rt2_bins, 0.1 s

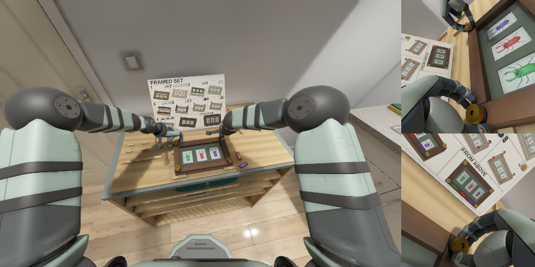R 607 -112 913, -1 -1 -100, 100 -9 -1, 15, tips 10 25 104, 20 54 105, 5 53 104, -8 37 47. L 565 127 911, -1 0 -100, -62 78 0, 34, tips 13 -16 104, 20 -63 105, 5 -62 106, -8 -34 55. Base. Head 0 47. Camera 135 0 1450, 68 0 -74, 0 -100 0

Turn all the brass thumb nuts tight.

0 128 128 128 128 128 113 255 128 128 128 128 128 128 128 128 128 128 128 128 128 128 128 128 128 128 150 128 128 128 128 128 128 128 128 128 128 128 128 128 128 128 128 128
